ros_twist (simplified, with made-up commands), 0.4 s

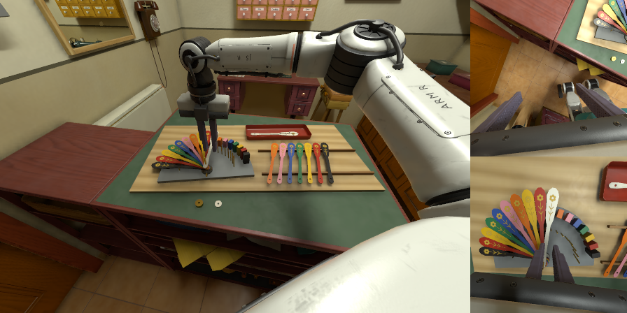R 546 -122 86, 0 0 -100, -48 -87 0, 18. L 382 309 290, 0 0 -100, 0 -100 0, 128. Base. Head -24 44. Camera 145 -33 430, 66 -29 -69, -41 -91 0

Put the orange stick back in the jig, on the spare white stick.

right_twist: {linear: {x: -0.111, y: -0.160, z: 0.019}, angular: {x: -0.01, y: -0.01, z: -0.18}}
right_gripper: {position: 0.018}
left_twist: {linear: {x: 0.000, y: 0.000, z: 0.000}, angular: {x: 0.00, y: 0.00, z: 0.00}}
left_gripper: {position: 0.128}
cmd_vel: {linear: {x: 0.000, y: 0.000}, angular: {z: 0.000}}
head: {pan: 0.00, tilt: 0.00}
